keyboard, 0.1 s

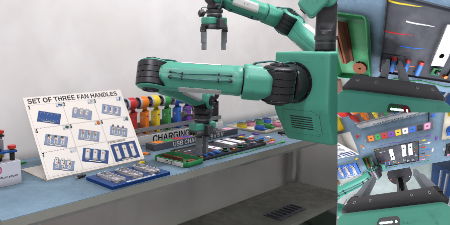R 188 20 1947, 0 100 0, 73 0 68, 110. L 133 432 1804, 0 100 0, 73 0 68, 22. Base. Camera 1255, 0 15 99, 100 0 0

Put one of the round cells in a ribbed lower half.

L> x14
